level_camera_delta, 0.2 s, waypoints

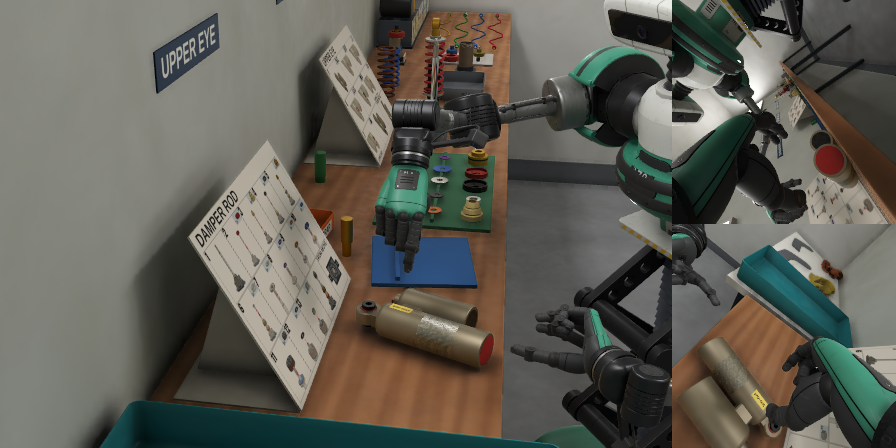R 117 612 1282, -1 100 0, -21 0 -98, 32, tips 15 14 124, 15 80 125, 6 43 74, -10 40 66, -21 39 60. L 290 691 1167, -83 7 56, -56 1 -83, 74, tips 15 -2 124, 23 -91 125, 6 -91 126, -10 -40 66, -22 -39 60. Base. Camera 767, 0 40 92, 100 0 0

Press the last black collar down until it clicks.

done
